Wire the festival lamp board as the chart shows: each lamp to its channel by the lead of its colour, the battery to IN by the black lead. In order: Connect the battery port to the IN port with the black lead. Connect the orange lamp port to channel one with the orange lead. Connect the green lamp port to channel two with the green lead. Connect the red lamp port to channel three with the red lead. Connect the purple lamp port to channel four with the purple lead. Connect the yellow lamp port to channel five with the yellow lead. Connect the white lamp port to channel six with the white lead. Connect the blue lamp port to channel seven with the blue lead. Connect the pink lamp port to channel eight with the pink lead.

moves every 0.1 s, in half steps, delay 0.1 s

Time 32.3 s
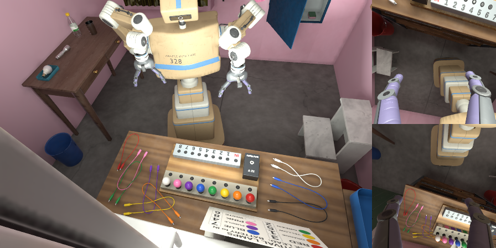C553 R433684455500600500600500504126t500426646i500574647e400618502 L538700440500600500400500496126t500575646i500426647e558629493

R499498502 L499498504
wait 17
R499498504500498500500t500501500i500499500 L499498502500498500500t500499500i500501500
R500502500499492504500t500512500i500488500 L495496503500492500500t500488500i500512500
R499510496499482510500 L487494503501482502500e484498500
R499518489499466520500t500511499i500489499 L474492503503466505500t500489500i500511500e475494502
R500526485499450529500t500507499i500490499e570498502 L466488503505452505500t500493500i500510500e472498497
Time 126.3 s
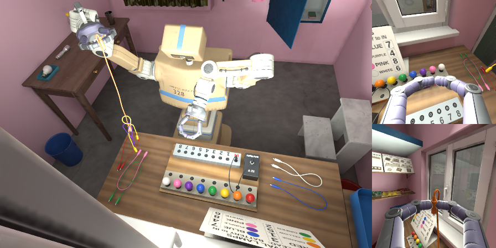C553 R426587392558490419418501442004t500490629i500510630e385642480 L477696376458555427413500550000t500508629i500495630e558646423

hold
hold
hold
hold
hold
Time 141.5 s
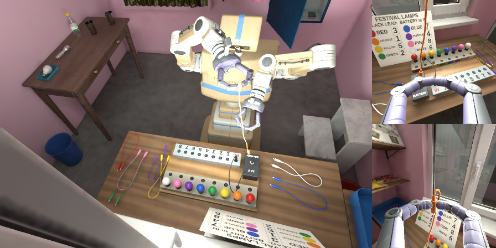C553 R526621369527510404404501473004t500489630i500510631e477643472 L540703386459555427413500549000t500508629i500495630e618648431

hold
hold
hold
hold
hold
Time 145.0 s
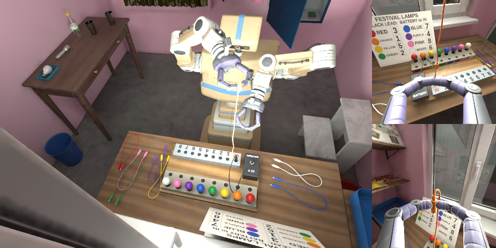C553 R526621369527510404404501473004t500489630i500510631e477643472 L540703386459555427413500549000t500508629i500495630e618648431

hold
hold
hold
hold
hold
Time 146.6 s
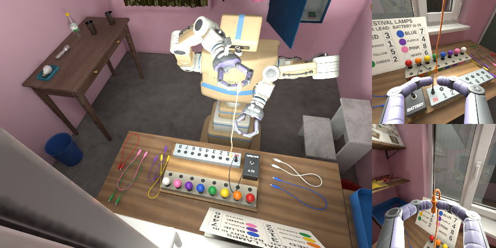C553 R526621369527510404404501473004t500489630i500510631e477643471 L535710379443539427420496560018t500519630i500484631e623661420

L473548478461510523500t500505500
L477532484469504516500t500501499
L482516481481498509500t500499499i500500499
L484504483488500505500t500499500e501534488
L484498490e497514495
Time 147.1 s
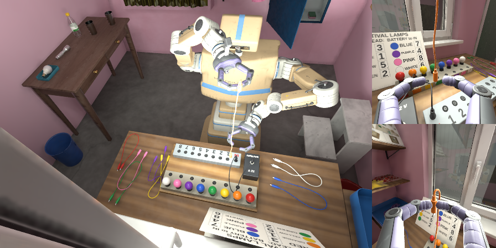C553 R526621369527510404404501473004t500489630i500510631e477643472 L530718373438516423422500563029t500523630i500477631e626679411

L491496495
hold
hold
L499496504500500500500
L499496502
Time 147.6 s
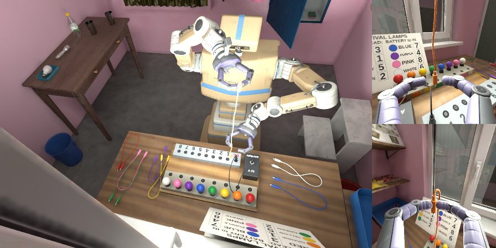C553 R526621369527510404404501473004t500489630i500510631e477643472 L528718371437514423423500563028t500523630i500478630e626681410

hold
hold
L495496503505500495500
L494498500511500490500
L491500495521500483500
L490500491530500475500
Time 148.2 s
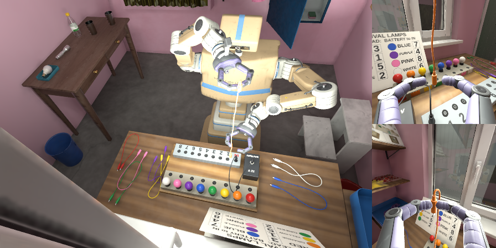C553 R526621369527510404404501473004t500489630i500510631e477643472 L527718371438519424423500564028t500523630i500478630e625681410

L490500491535498470500
L491500494534498472500
L493500496527498478500
L496498499518498486500
hold
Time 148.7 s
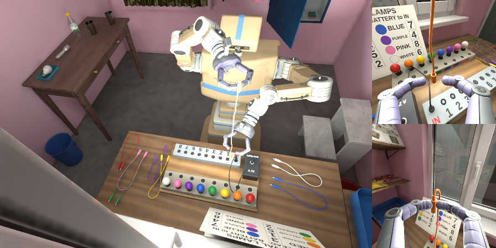C553 R526621369527510404404501473004t500489630i500510631e477643472 L525720369445550433423500563028t500523630i500478630e617672413

hold
hold
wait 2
L498500501
L496504499
L495508495
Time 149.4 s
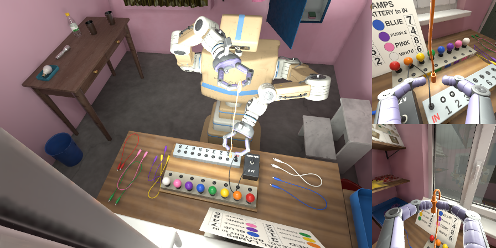C553 R526621369527510404404501473004t500489630i500510631e477643472 L525720369447554435422500563028t500523630i500478630e615671414

L493510494500502500500
L493508494
L495506497
L498502499500500500500
hold
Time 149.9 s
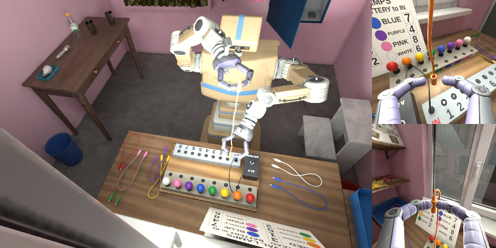C553 R526621369527510404404501473004t500489630i500510631e477643472 L524723367447554435423500563028t500523630i500478630e614673412

hold
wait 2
L496498501t500495500i500505501
L494498498
L496500499i500505500
L498498499t500497500i500506500
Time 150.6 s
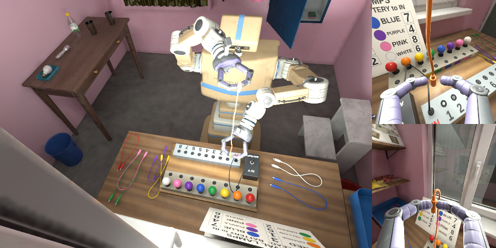C553 R526621369527510404404501473004t500489630i500510631e477643472 L523723366447555435423500563020t500518630i500482631e614674412

Li500506500
Lt500497500i500505500
Lt500497500i500506500
Lt500496500i500506500
Lt500499500i500503500
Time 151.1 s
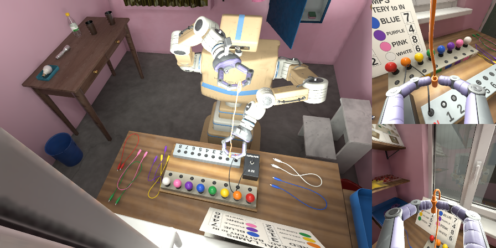C553 R526621369527510404404501473004t500489630i500510631e477643472 L523724366447555435423500563009t500515631i500489632e613674412

Lt500494496i500510493
Lt500487490i500520484
Lt500482486i500527477
Lt500483488i500525480
Lt500483489i500526481
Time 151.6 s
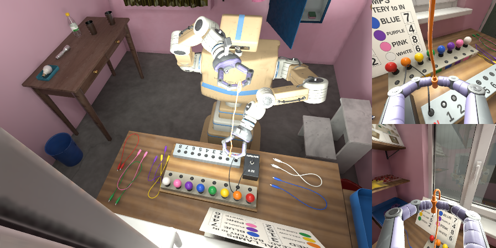C553 R526621369527510404404501473004t500489630i500510631e477643472 L523724366447554435423500563005t500512628i500491629e614674412

hold
hold
R492508498502502501500 L504490493500496500500
R480520489506504502500 L506480479500490500500
R464540474514508504500 L511474457498482501500
R448556461519510505500 L517478438498474501500
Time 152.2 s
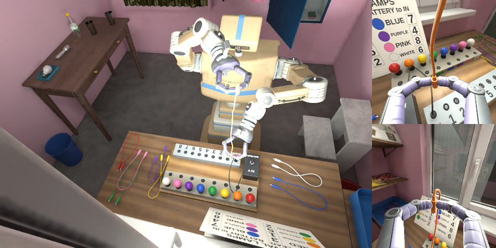C553 R522626367525515404403501475004t500489630i500510631e477644470 L524721361451554432419500558005t500512628i500491629e612673413

R436572452523512506500 L521498421496468501500
R431578448525514507500 L523520415494466500500
R433576449525514507500 L521546423494468500500
R441568457523512506500t500510494i500484490e563534465 L519560437493474502500
R458546472515510506500t500512492i500481487e551530472 L513562458495484503500
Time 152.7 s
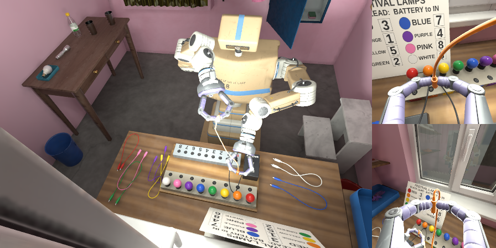C553 R506646353513537408401501486004t500489630i500510631e486650463 L529728341470551420406501535005t500512628i500491629e602679412

R475526487507508504500t500514491i500479485e532522482 L508550477498492501500
R488512497504504501500t500510493i500483489e516516488 L502534492
Rt500509495i500485491e506510491 L500520500
R498500506 L499508502498500499500
Lt500483489i500527480
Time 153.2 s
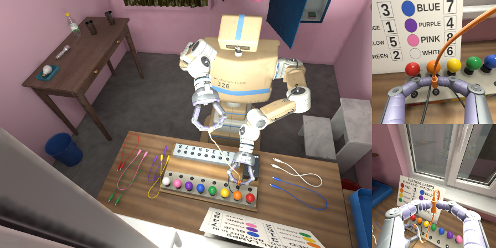C553 R502649351510540409401500489004t500489630i500511631e490652461 L530737337473550418405501532005t500512628i500491629e600685411

hold
L501498504
hold
hold
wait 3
R500500508
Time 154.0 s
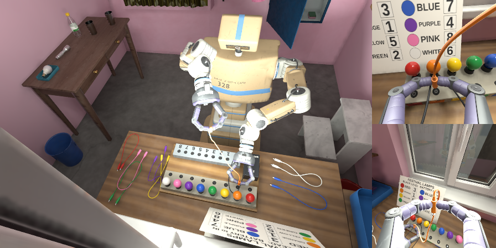C553 R502649350510540409401500489004t500489630i500511631e489652461 L530737337473550418405501532005t500512629i500491630e600685411

hold
R500500508
hold
hold
hold
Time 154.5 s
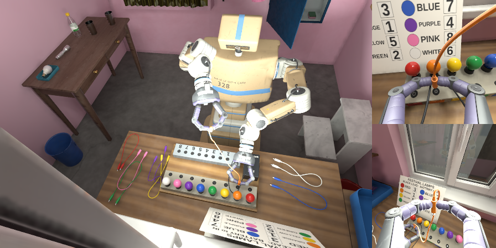C553 R502649351510540409401500489004t500489630i500511631e488652461 L530737337473550418405501532005t500512629i500491630e600685411

L499500502
L499504502
L499508502
L501508502
L501508502
L499506504
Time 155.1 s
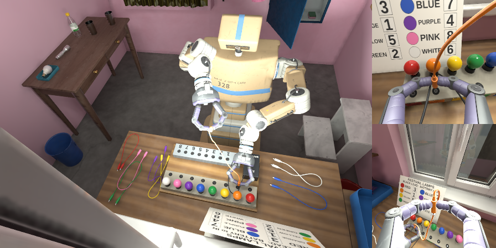C553 R502649351510540409401500489004t500489630i500511631e488652461 L530739337473550418405501532005t500512629i500491630e600686410

L499506504
L499508502
L499508502
L499506502
L501506504
